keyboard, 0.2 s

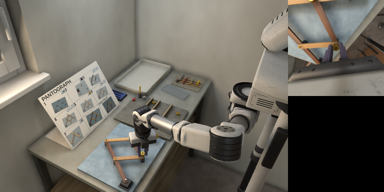R -1 856 745, 0 100 -1, 97 1 25, 21. Camera 928, 0 59 81, 100 -1 0

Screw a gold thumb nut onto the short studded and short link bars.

> f3 x7
